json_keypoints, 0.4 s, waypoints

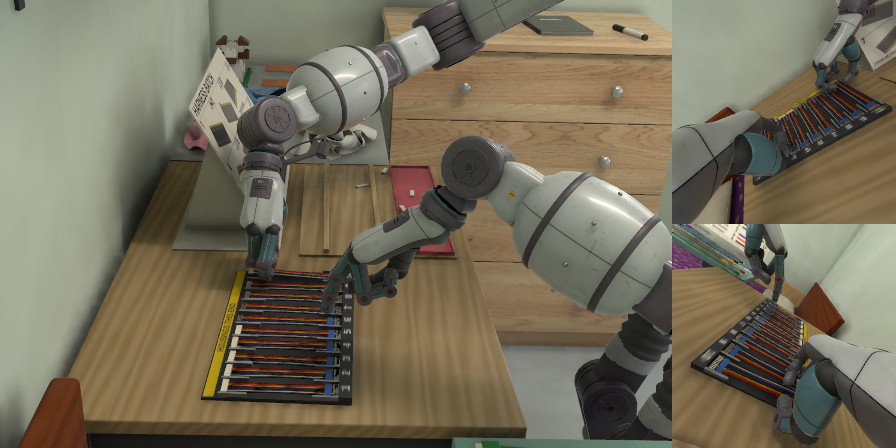R 691 -24 13, 0 5 -100, 11 99 5, 8, tips 25 38 134, 27 77 135, 9 56 79. L 512 199 77, -2 1 -100, -100 -2 2, 0, tips 44 -96 117, 40 -136 150, 7 -50 81. Base. Camera 594 1237 697, -1 -91 -42, -100 0 3
{"right": {"points": [690.7, -30.5, 132.5, 689.3, -37.9, 12.0, 692.5, -10.0, 13.5], "thumb": [24.7, 37.8, 133.7], "index": [26.8, 76.8, 134.9], "middle": [9.0, 55.9, 78.7]}, "left": {"points": [514.3, 197.4, 197.0, 502.2, 198.5, 77.2, 522.2, 198.9, 76.8], "thumb": [43.9, -95.9, 116.9], "index": [39.7, -135.6, 149.9], "middle": [7.2, -49.7, 80.5]}, "base": [0.0, 0.0, 0.000]}

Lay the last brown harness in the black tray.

{"right": {"points": [690.4, -30.4, 132.3, 688.8, -39.3, 11.7, 692.5, -8.4, 13.4], "thumb": [24.6, 35.5, 133.5], "index": [26.6, 80.4, 134.8], "middle": [9.0, 54.9, 82.8]}, "left": {"points": [513.6, 196.9, 196.4, 501.5, 197.9, 76.6, 521.5, 198.5, 76.3], "thumb": [44.8, -96.2, 117.2], "index": [39.0, -135.1, 150.0], "middle": [7.3, -49.8, 80.4]}, "base": [0.0, -0.1, 0.000]}
